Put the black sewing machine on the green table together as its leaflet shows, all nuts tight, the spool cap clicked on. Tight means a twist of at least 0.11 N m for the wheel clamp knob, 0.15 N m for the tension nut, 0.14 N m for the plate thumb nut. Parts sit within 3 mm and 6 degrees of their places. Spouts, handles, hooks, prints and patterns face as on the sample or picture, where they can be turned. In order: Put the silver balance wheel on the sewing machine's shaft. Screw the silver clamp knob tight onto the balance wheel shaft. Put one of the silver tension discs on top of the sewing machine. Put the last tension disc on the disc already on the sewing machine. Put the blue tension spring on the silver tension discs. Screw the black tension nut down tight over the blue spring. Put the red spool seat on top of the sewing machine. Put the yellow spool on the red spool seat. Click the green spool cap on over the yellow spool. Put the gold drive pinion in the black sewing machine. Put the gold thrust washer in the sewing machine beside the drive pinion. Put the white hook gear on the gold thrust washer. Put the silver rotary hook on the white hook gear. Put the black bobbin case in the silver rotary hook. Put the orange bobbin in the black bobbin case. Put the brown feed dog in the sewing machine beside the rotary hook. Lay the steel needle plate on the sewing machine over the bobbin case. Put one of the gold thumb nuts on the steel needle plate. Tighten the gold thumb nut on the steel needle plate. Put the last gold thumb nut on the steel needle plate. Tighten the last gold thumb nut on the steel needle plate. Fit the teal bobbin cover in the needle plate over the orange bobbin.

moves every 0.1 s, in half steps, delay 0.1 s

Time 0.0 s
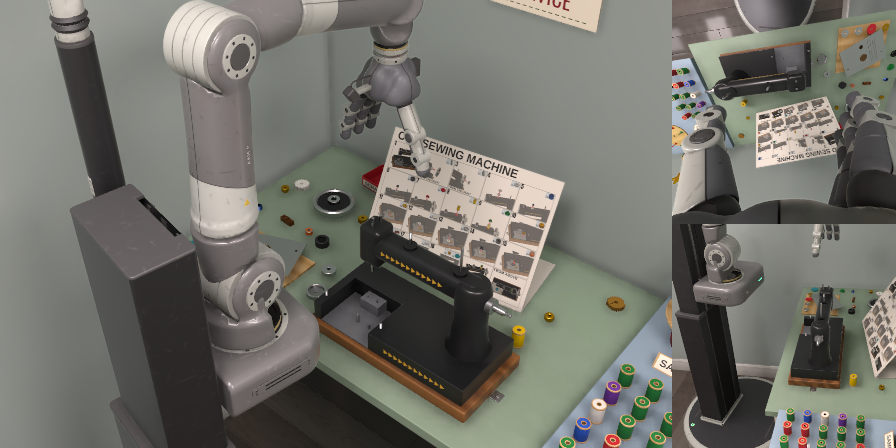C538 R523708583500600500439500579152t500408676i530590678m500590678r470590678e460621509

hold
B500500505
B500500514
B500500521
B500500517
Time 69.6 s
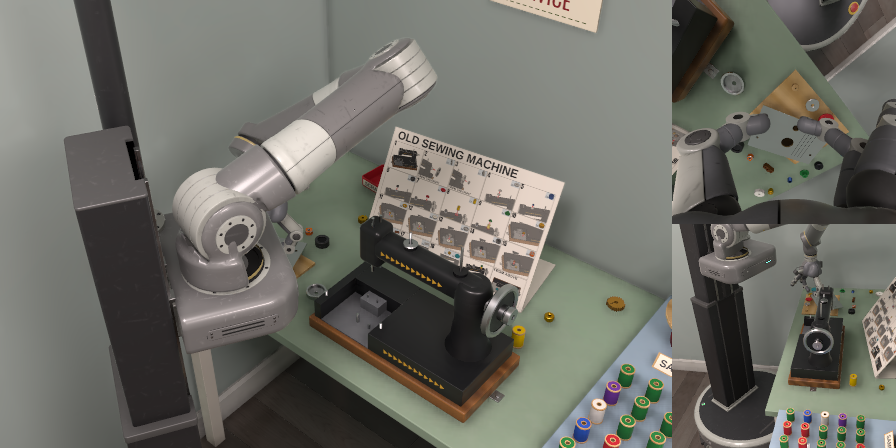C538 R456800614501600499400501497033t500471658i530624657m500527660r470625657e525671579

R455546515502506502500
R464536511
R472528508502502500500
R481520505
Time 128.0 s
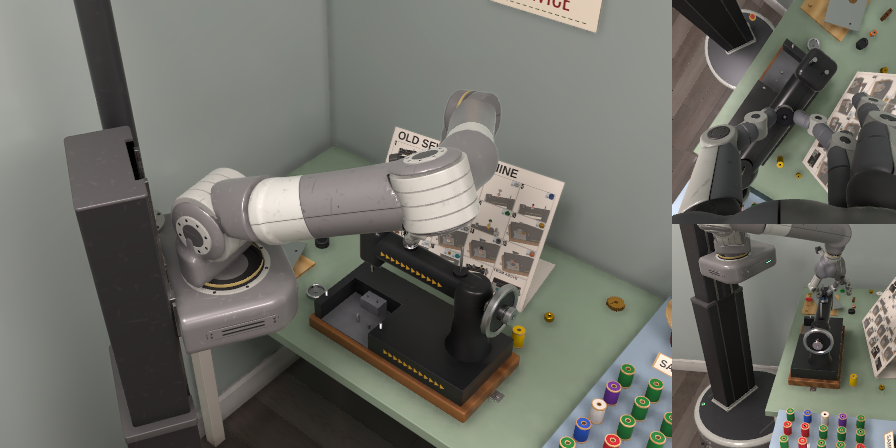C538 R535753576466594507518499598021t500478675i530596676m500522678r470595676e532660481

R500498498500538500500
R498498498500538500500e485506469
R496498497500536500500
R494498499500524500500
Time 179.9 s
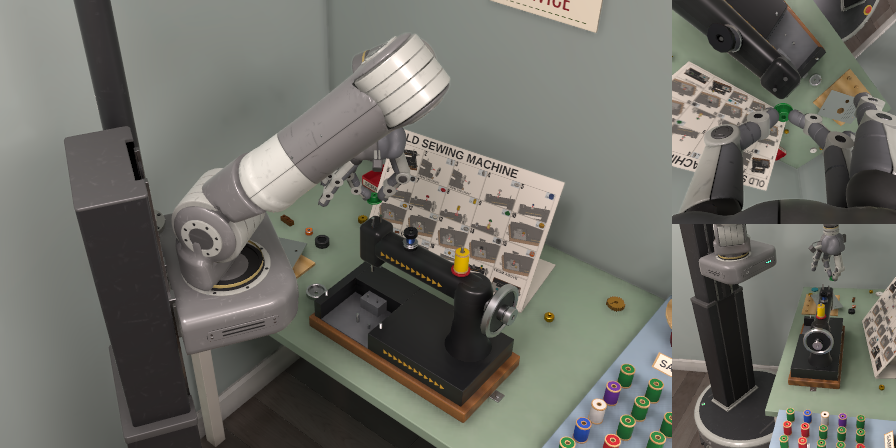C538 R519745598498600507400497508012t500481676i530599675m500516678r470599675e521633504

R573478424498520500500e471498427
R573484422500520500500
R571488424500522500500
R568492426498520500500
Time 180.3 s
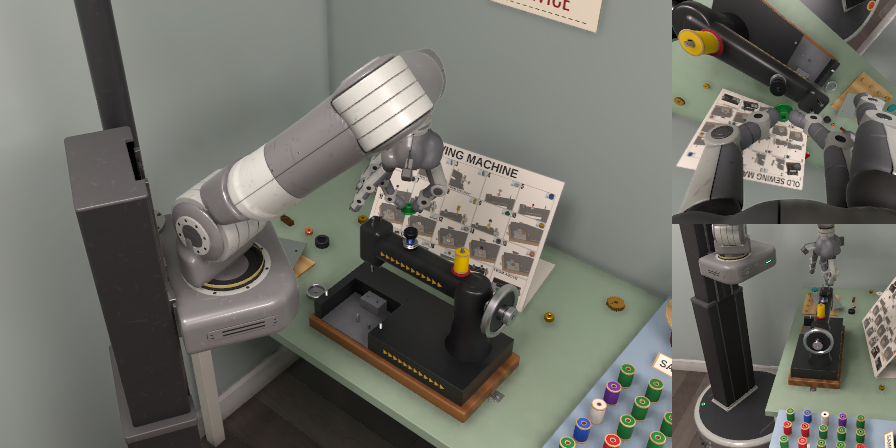C538 R535740581499600508403497525012t500481676i530599675m500516678r470599675e514632487

R564496429498518500500
R555500436500516502500
R545504446500514500500e491510470
R537508457498510500500
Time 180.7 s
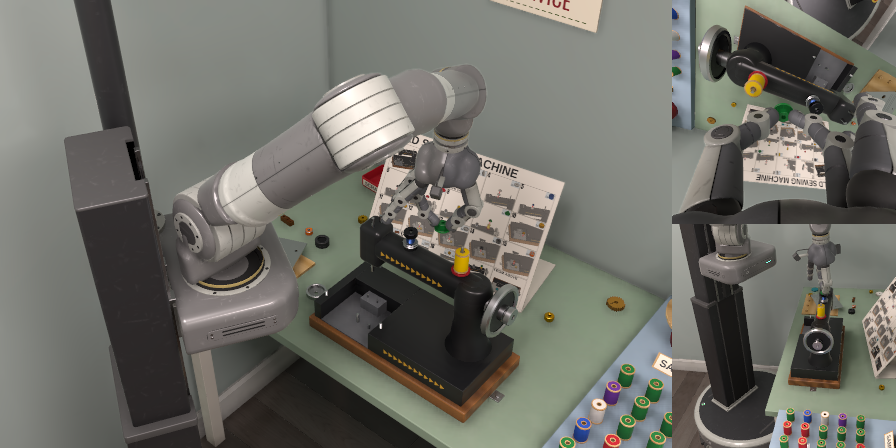C538 R549739565499600508408496538012t500481676i530599675m500516678r470599675e508633478

R527506468498508500500
R520504477500506500500
R510502485
R505502495
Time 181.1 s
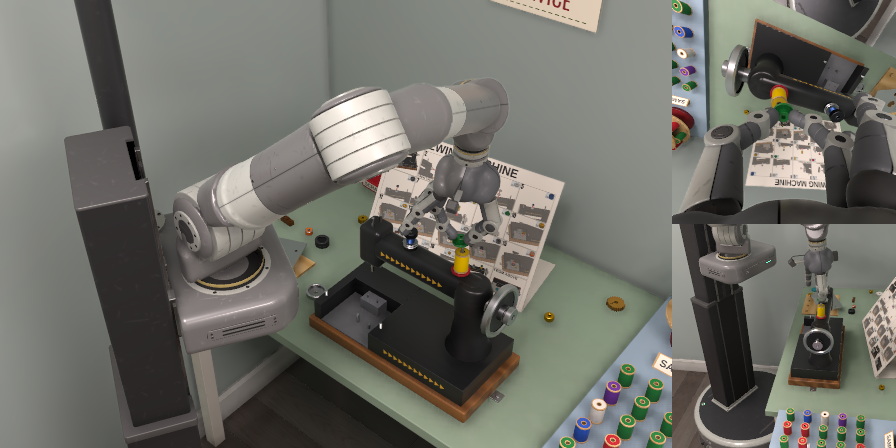C538 R555740557499600508410496544012t500481676i530599675m500516678r470599675e508634474

hold
hold
hold
hold
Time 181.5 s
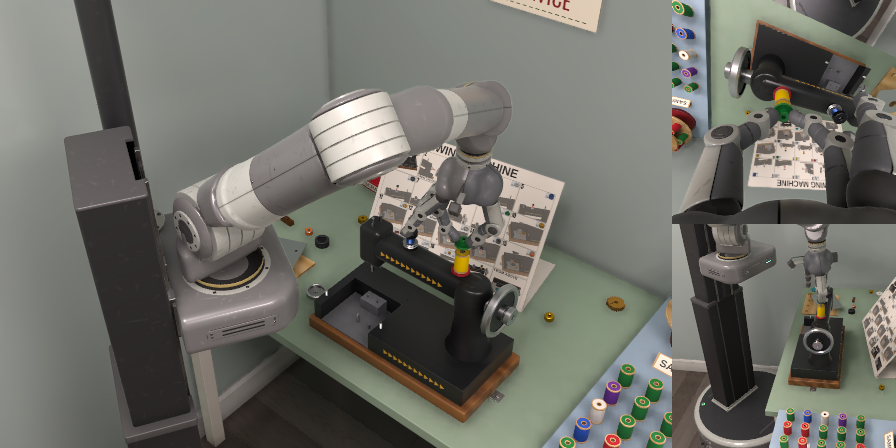C538 R556741556499600508410496544012t500481676i530599675m500516678r470599675e508635473

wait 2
R498500498
R498504498
R500506498
R502508502
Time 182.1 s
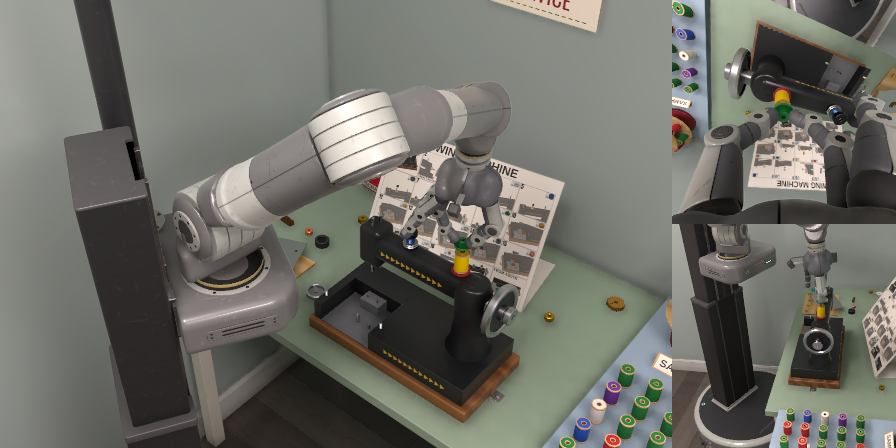C538 R556741556499600508410496544012t500481676i530599675m500516678r470599675e507635473

R501510504
R500510502
R500510500
R500512500
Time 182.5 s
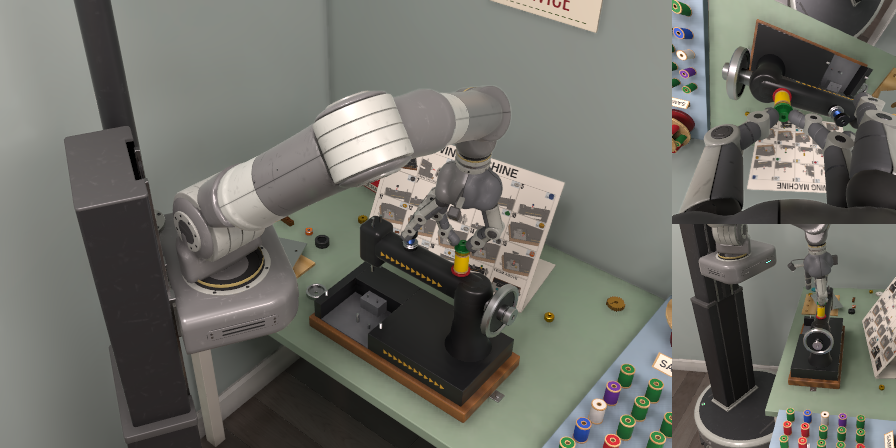C538 R556743556499600508410496544012t500481676i530599675m500516678r470599675e509635474

R500512500
hold
R500500500
hold
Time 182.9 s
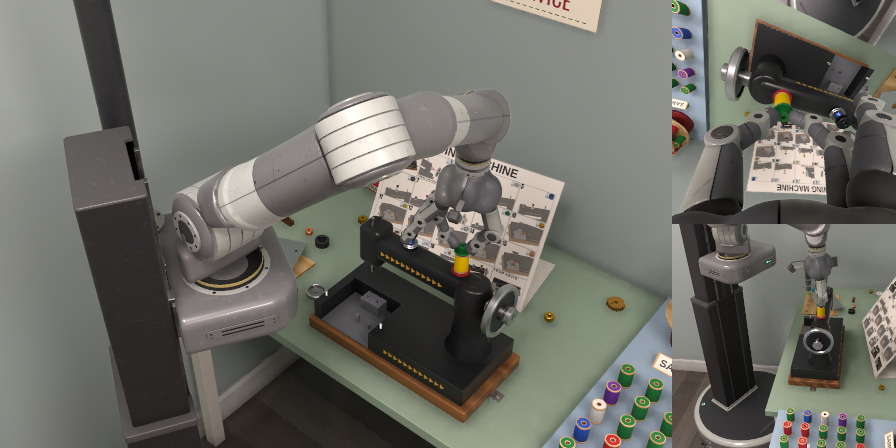C538 R556744556499600508410496544012t500481676i530599675m500516678r470599675e509636474

hold
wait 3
R500502500t500510496i500502499m500486495r500501499
R500506500t500516493i500503498m500477491r500502499
R500508500t500519491i500502499m500473487r500500499
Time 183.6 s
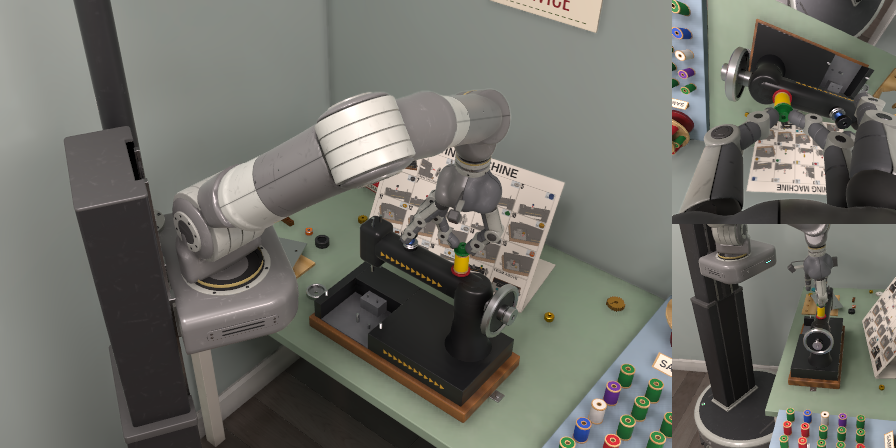C538 R556745556499600508410496544012t500481676i530600675m500516678r470599675e509636474

R500510500m500472487r500499500
R500512500i500499500r500498501
R500512500i500499500r500496502
hold
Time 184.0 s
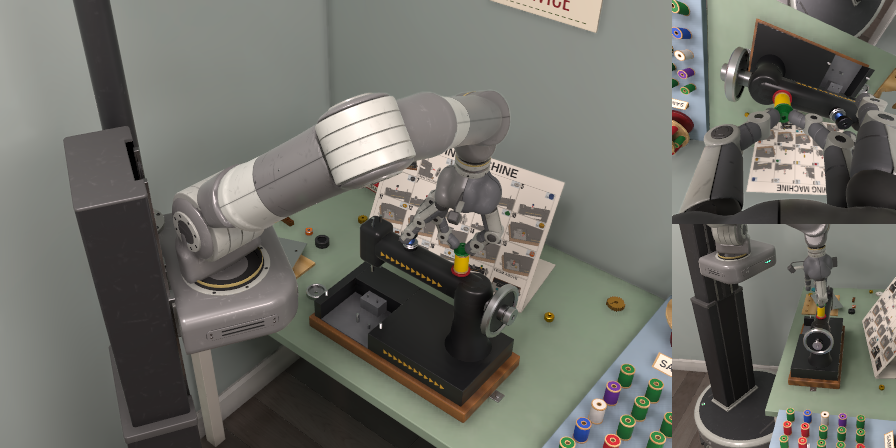C538 R556745556499600508410496544010t500482675i530600674m500516677r470599675e510636474

R500512500i500497501
hold
Ri500496502r500499500
Rt500520491i500497501m500470486
R500514500t500521490m500468484
R500516500m500467484
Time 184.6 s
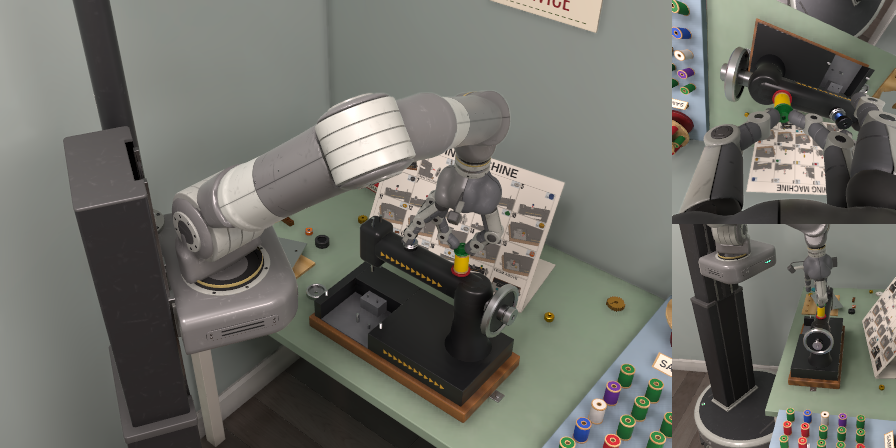C538 R556745556499600508410496544010t500482675i530595676m500516677r470594676e510636474

R500518500t500521491m500466483
R502520500
hold
hold
R500512500498500498500
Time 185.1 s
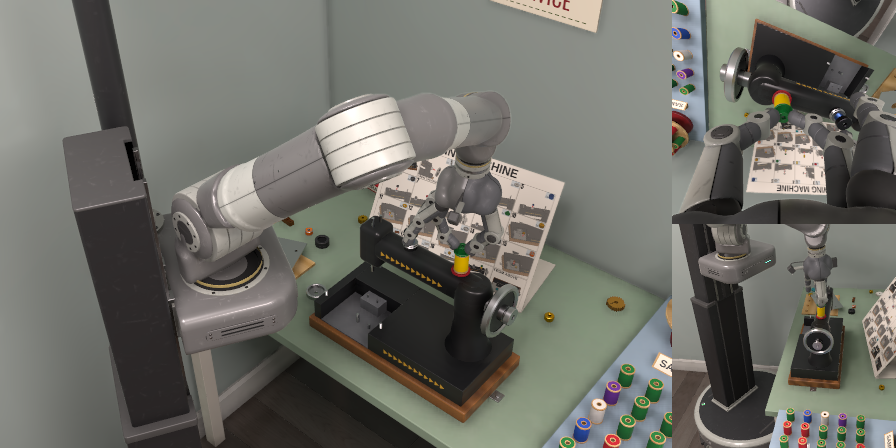C538 R556745556499600508410495544010t500482675i530594676m500516677r470594676e510636474

R500506500
R500500500
R500496500
R500496502
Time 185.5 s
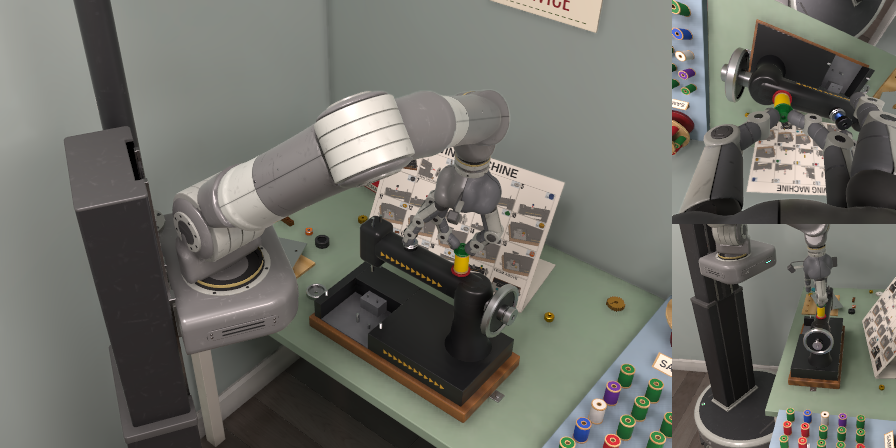C538 R556745556499600508410496544009t500482675i530594676m500515677r470594676e509636474

Rt500519491m500472486
R504506501
hold
R502500500i500501500m500473485r500501500
hold
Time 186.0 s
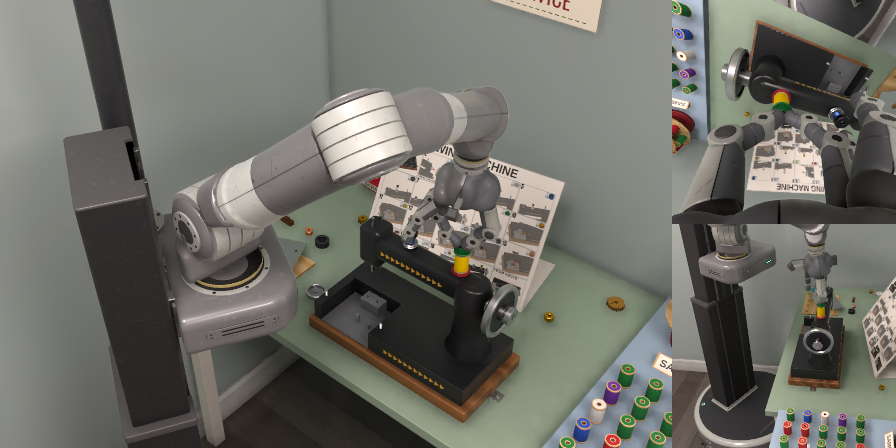C538 R555744556500600508410496544000t500489673i530595676m500509676r470594676e509635474

hold
hold
R500500500
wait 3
Rt500514493i500499500r500499500
Rt500511495i500503499m500478488r500503498
Rt500501499i500515492m500493495r500515492
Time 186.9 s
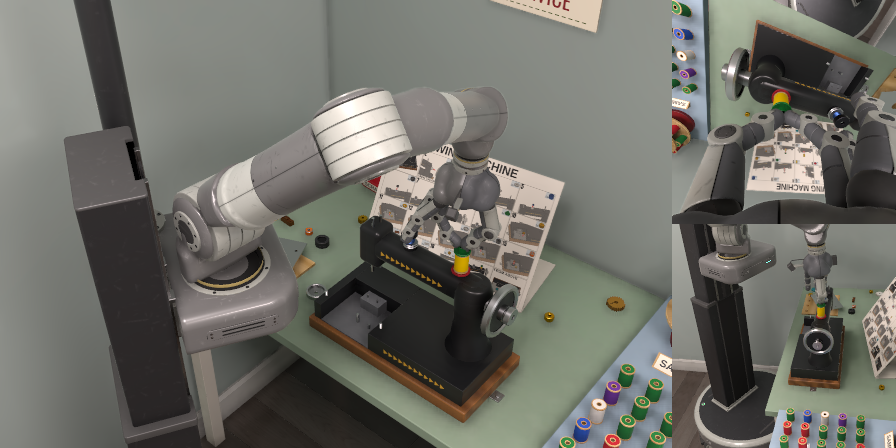C538 R555744556500600508410496544000t500489673i530595676m500509676r470595676e508635474

Rt500490502i500521488m500509501r500523486
Rt500487503i500518488m500514502r500520487
Rt500485504i500513490m500514503r500515488
Rt500487503i500510491m500508502r500509493
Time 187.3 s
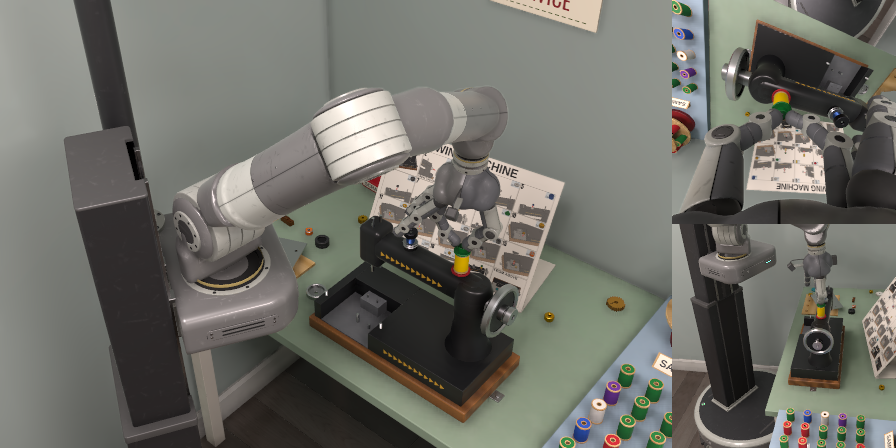C538 R555743556500600508410496544009t500483674i530615665m500515676r470616664e508634474

Rt500495501i500507494
Rt500501500
Rt500502500
hold
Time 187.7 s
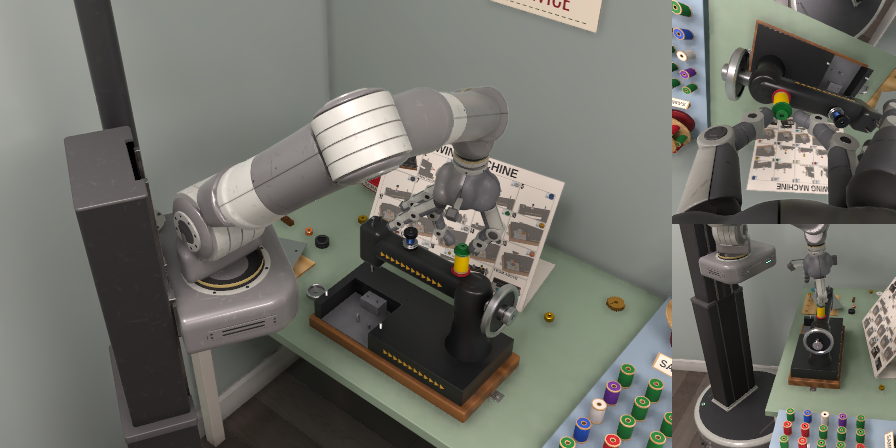C538 R555744556500600508410496544026t500474676i530625657m500523678r470625657e508635474

hold
R502494500
R504488501
R502480500
R500474500
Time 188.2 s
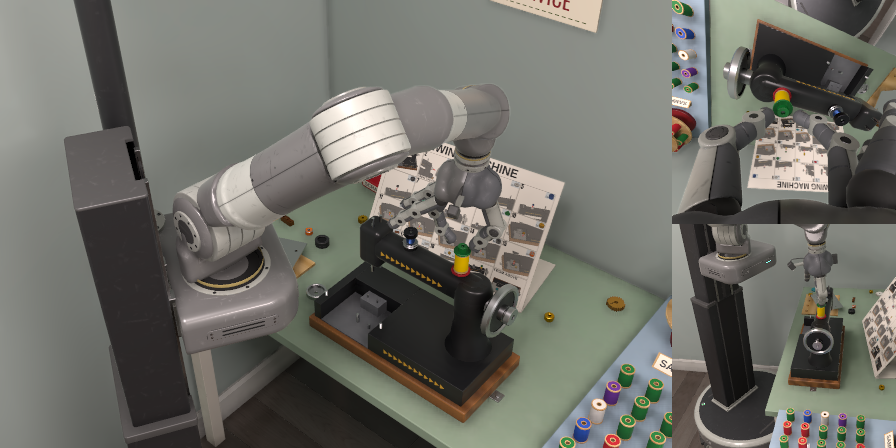C538 R556742557500600508410496544025t500475676i530625657m500523678r470625657e508634474

R500482500
hold
hold
hold
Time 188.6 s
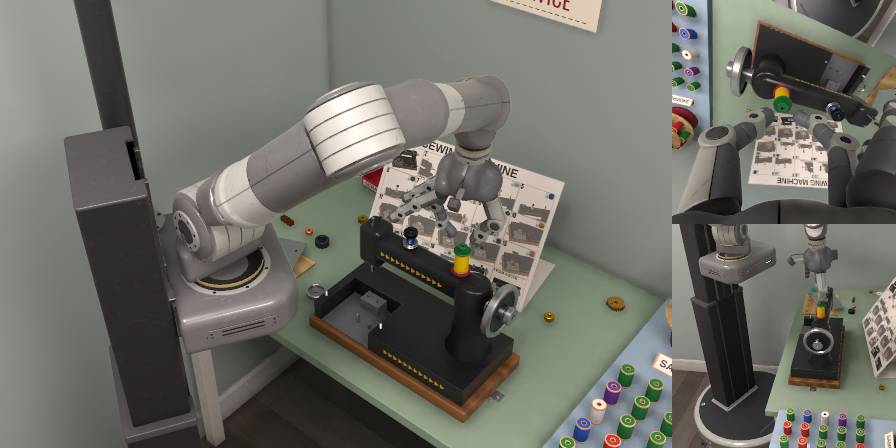C538 R556739557500600508410496544025t500475676i530625657m500523678r470625657e506633474

Rt500491503m500509503
Rt500471507m500531506
Rt500447504m500553503
Rt500443497m500553497
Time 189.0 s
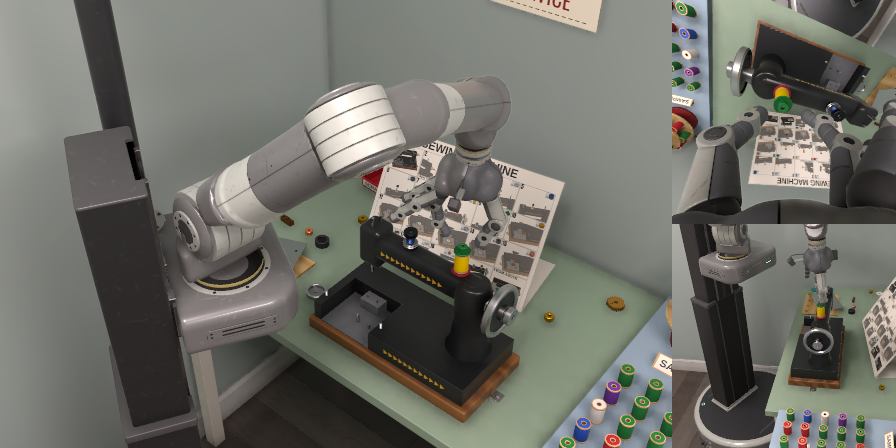C538 R556739557500600508410496544062t500458682i530625657m500543684r470625657e506633474

Rt500460494m500537494
Rt500478494m500518495
Rt500489496
hold
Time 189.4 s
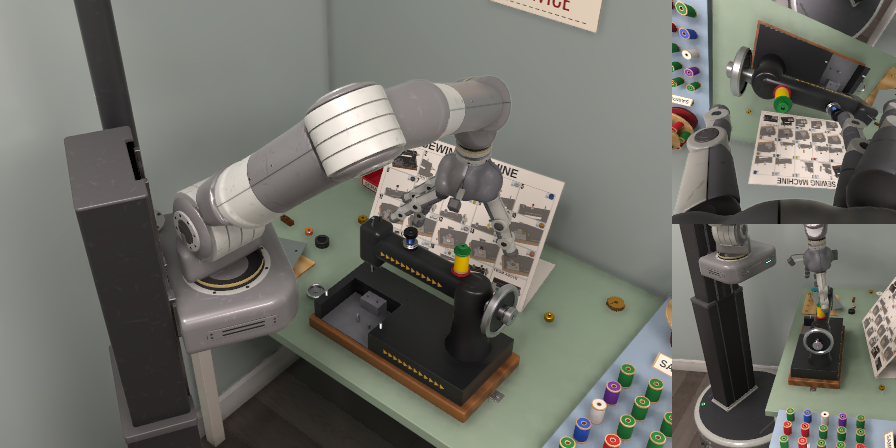C538 R556739556500600508410496544152t500410678i530625657m500589679r470625657e506633474

R499500504500502500500t500503499m500497500
R497500532502510500500t500512500m500489500
R492502562502518498500t500511499m500489500
R483510584503524496500t500508498m500490499
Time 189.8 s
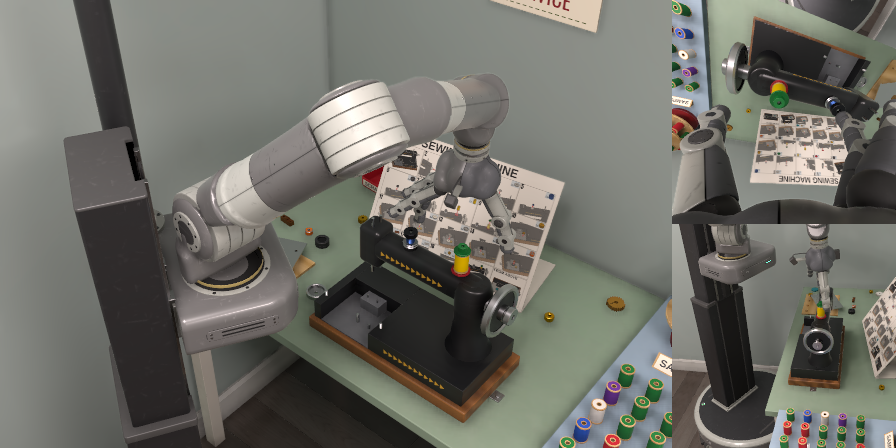C538 R556739561500600509413496549143t500416677i530625657m500582679r470625657e507633476

R471518593503528496500t500507499m500490499e533496558
R463526591503530496500t500507499m500489499e533498562
R458532589505530497500t500507500m500488500e530496567
R454536586505530497500t500507500m500488500e527496571
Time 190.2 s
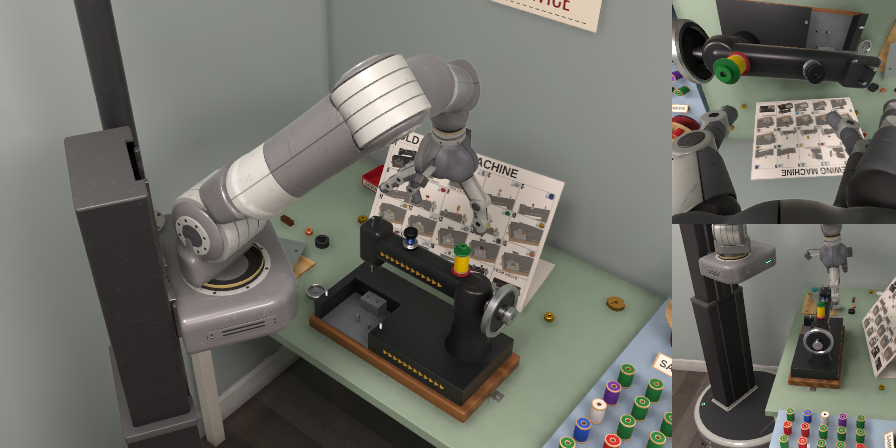C538 R549744581505599509426497567120t500425676i530625657m500568678r470625657e515631489

R452538586505530497500t500508500m500487500
R452538586505530497500t500508500m500488500
R451540583505530497500t500509500m500488500
R451540583505530497500t500509500m500488494e521512588
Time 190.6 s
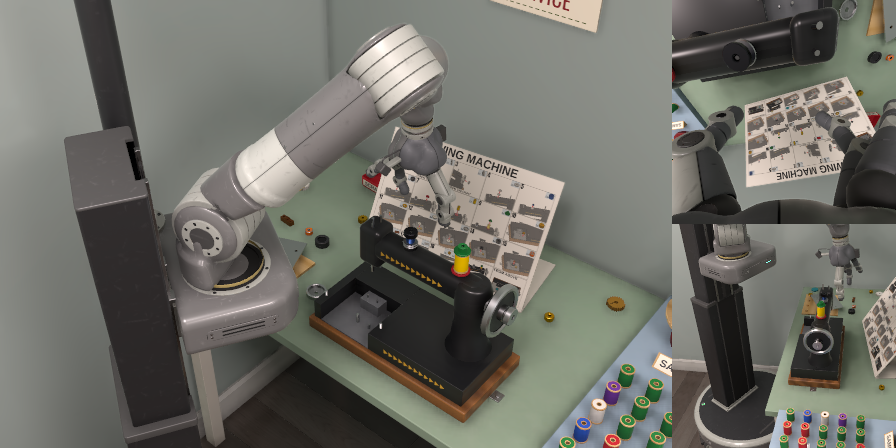C538 R539752600510599510444497583097t500433676i530625657m500553678r470625657e520631508

R451540581505530497500t500510500m500488489
R451540581505530497500t500510500m500487484
R447540581505530497500t500510500m500489488
R445542580503530496500t500510499m500490493e504528602
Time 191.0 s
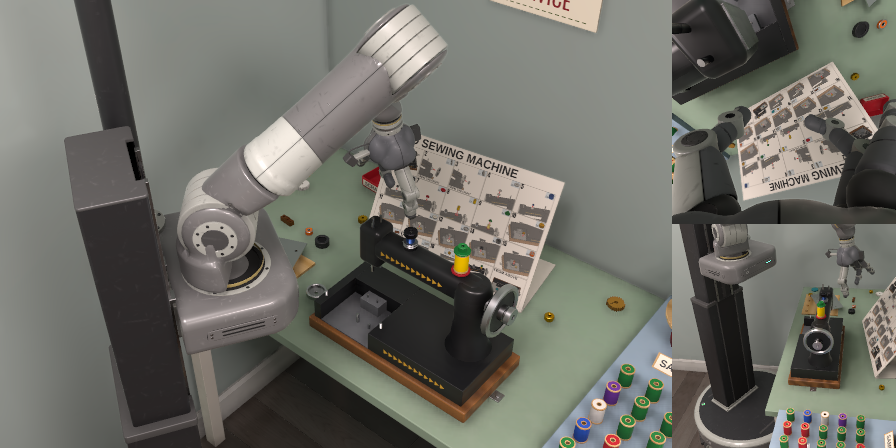C538 R528761619514599509465496594068t500444676i530625657m500535664r470625657e524634530

R446544576503530496500t500511492m500491498e500536601
R446544576503532496500t500512488m500495500e492538602
R446544576503532494500t500512484m500495500e486542603
R450546575501534494500t500512488
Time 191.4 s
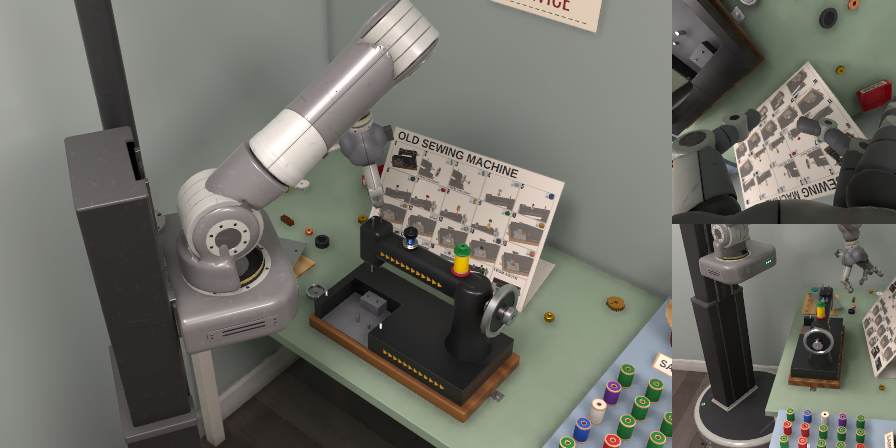C538 R516771636519598506489496599044t500459667i530625657m500526660r470625657e523642553

R456548572501534496500t500509493
R467548568501534496500t500507498
R476548561500534498500t500505500
R483546556500534498500t500505501
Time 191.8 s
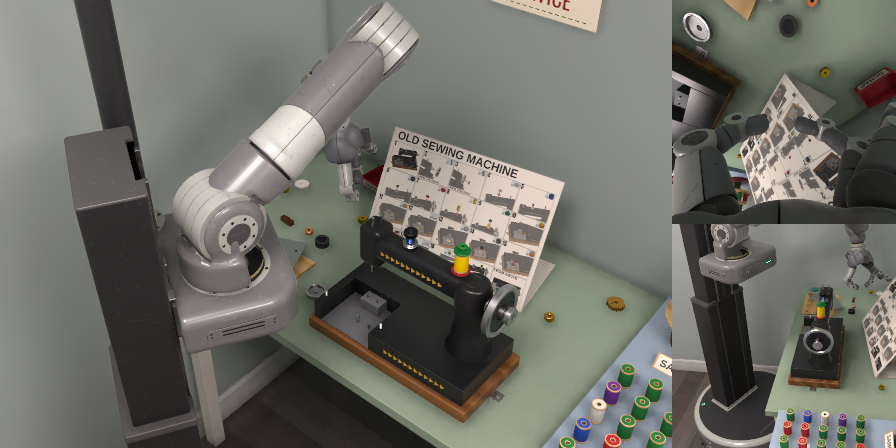C538 R508782652523597500516496599030t500470657i530625657m500523660r470625657e518653576

R492546553500536498500t500504500i500499501m500498499e481564560
R497546548498536500500t500505499i500495504m500494498r500497502e484568552
R501546545498534500500t500500499i500500501m500498500r500500499
R504544541500534500500t500501500i500501499m500502501r500501499
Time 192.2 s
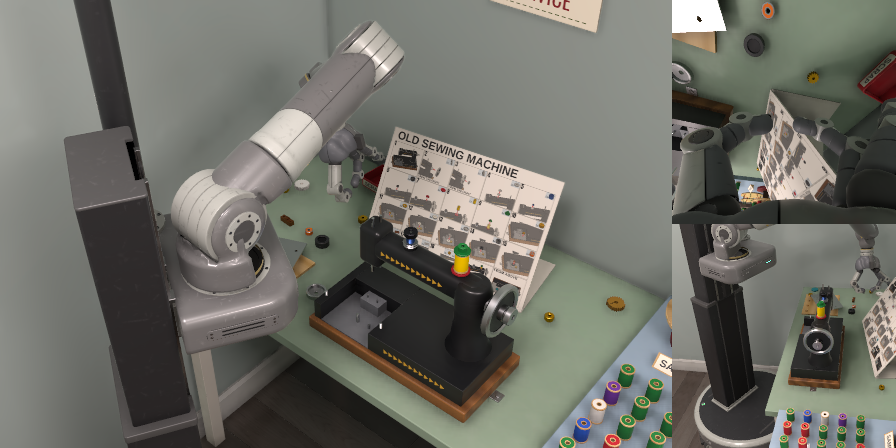C538 R506793663523597491543498590022t500475657i530622659m500520659r470622659e513668590

R504542537500534500500t500500501i500503498
R509542534500534500500
R511542532500534500500
R514542526500534502500
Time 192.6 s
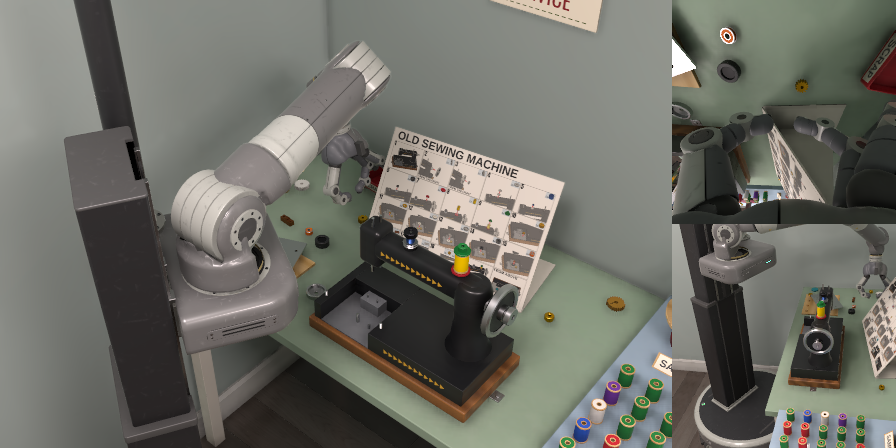C538 R507802671519597484566499575025t500475658i530625657m500523660r470625657e508681599

R515540521502532502500
R516536515502528502500
R515532510502524502500
R513528506502518502500
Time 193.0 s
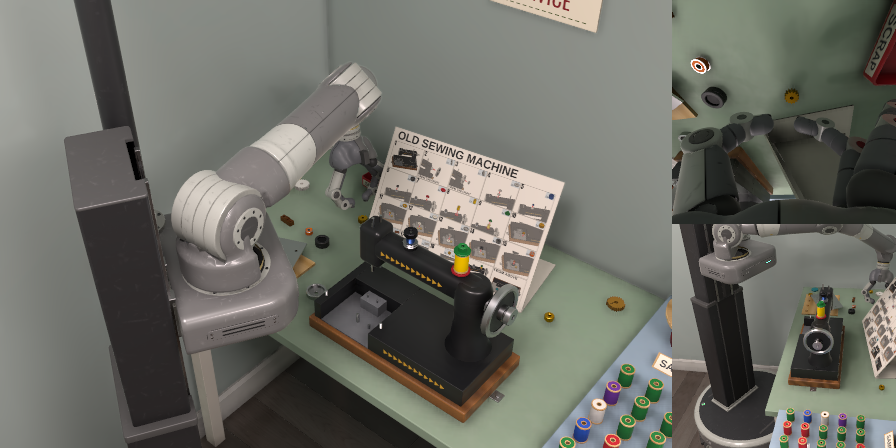C538 R510811676513597480582501557025t500475658i530625657m500523660r470624657e504694603

R510524504500516502500
R508516501500512500500
R504510501502506500500
R504504501502504500500
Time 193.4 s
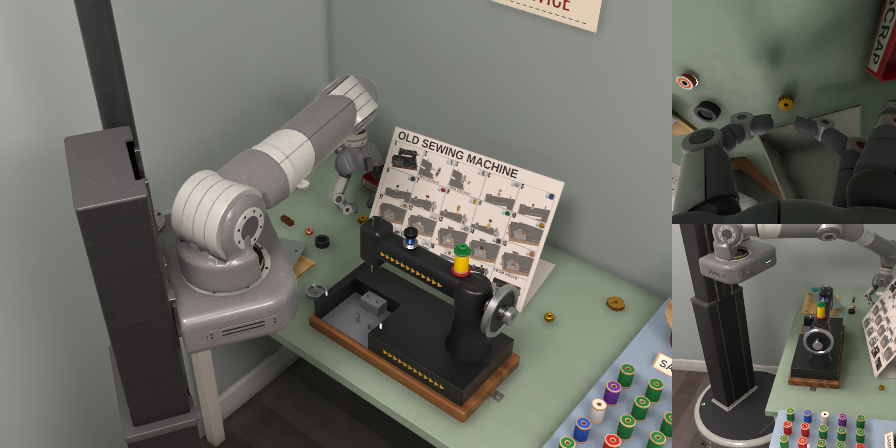C538 R512816676509597479588502548025t500475658i530625657m500523660r470624657e502701604

hold
hold
hold
hold
hold
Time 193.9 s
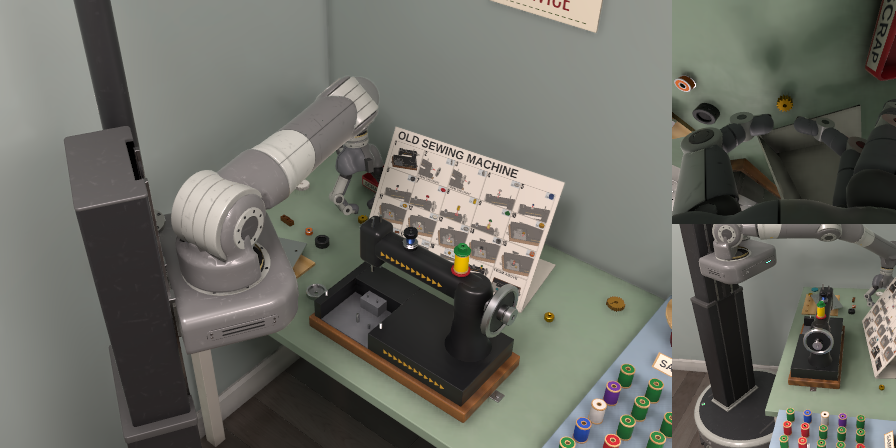C538 R513816676509597479588502547025t500475658i530625657m500523660r470624657e503702604

hold
R500512502
R499524504
R500528502
R500524500
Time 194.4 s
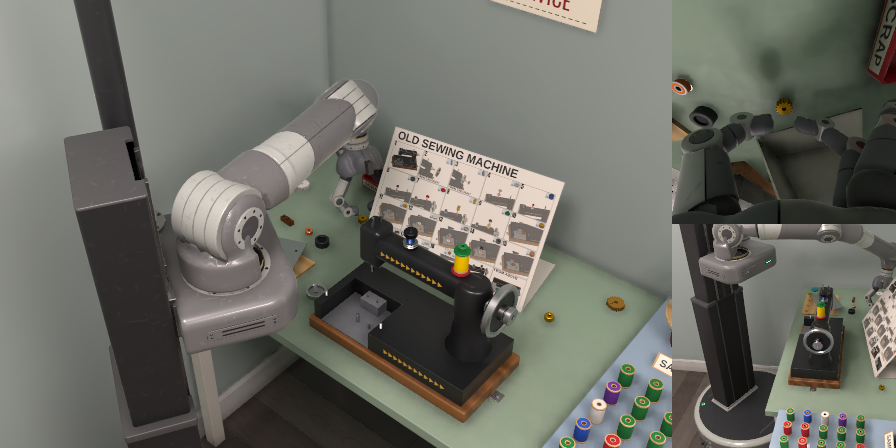C538 R513819677509597479588502547025t500475658i530625657m500523660r470624657e502704605

R498520498e500520498
R500514500
hold
hold
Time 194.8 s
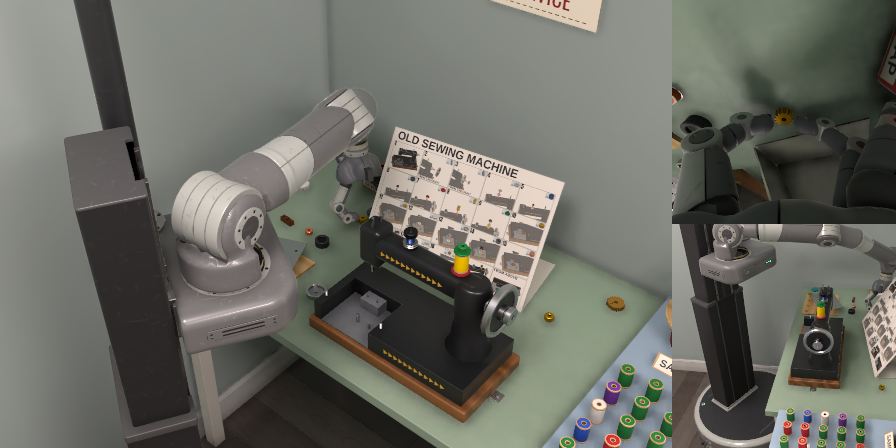C538 R513823677509597479588502547025t500475658i530625657m500523660r470624657e501709605

hold
hold
R500500500t500505500m500496500
Rt500506500m500495500
Rm500495500
